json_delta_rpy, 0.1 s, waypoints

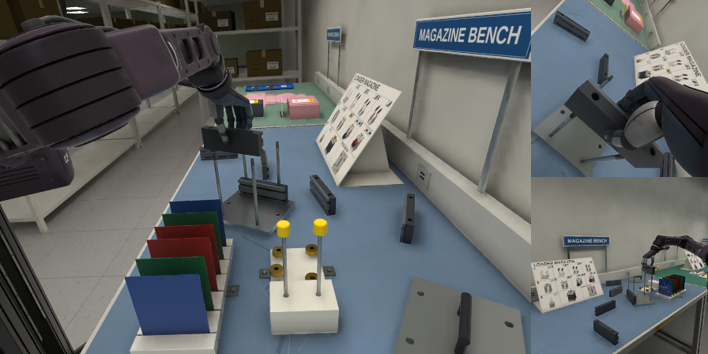R 436 -170 225, 0 1 -100, 78 63 1, 18, tips 12 24 105, 18 55 106, 3 54 105, -10 53 102, -24 51 92. Base. Camera 209 -750 415, 42 80 -43, 87 -49 -6

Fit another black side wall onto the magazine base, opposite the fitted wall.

{"arm": {"position": {"x": -1.3, "y": 0.6, "z": -8.3}, "rotation": {"roll": 0.1, "pitch": 0.2, "yaw": -0.1}, "grip": 0.04, "thumb": {"thumb_x": -0.2, "thumb_y": 9.0, "thumb_z": -2.1}, "index": {"index_x": -0.3, "index_y": -5.3, "index_z": -1.6}, "middle": {"middle_x": 0.2, "middle_y": -1.1, "middle_z": -0.7}, "ring": {"ring_x": -0.3, "ring_y": -1.8, "ring_z": -0.5}, "little": {"little_x": 0.3, "little_y": -0.5, "little_z": -0.4}}, "base": {"forward": 0.3, "left": -0.2, "turn_left": 0.0}}
